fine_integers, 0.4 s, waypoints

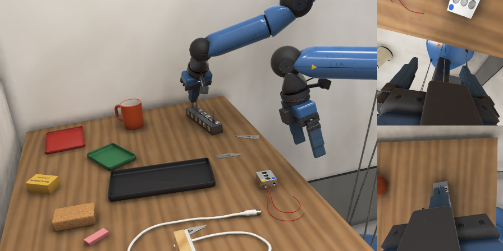R 609 -368 76, 17 -47 -87, -94 -33 0, 1. L 357 130 94, -21 6 -98, 17 -98 -10, 94. Base. Camera 680 1139 628, -3 -92 -40, -99 8 -11
60939,-36819,7553,22642,-16035,6097,94,35698,13012,9442,-30317,-2702,3157,9400,0,0,0

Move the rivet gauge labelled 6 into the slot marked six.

60827,-36415,15044,22643,-16049,6082,0,35689,13013,9448,-30317,-2702,3155,9400,20,-7,0
